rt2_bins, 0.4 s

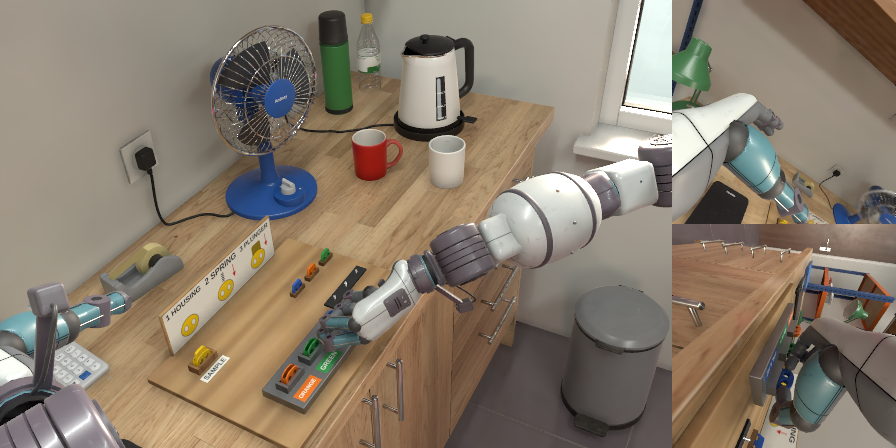R 747 -197 52, 89 -11 -44, 13 99 1, 16, tips 24 32 133, 26 82 135, 9 54 87. L 814 241 456, 31 -87 -37, -94 -34 1, 119, tips 21 13 152, 30 -130 154, 6 -130 154. Camera 357 549 873, 35 -72 -60, -92 -38 -8

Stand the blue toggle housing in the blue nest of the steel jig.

0 128 127 128 128 128 128 214 128 125 129 128 130 128 128 128 128 128 128 128 128 128 128 0 128 128 128 128 128 128 128 128 128
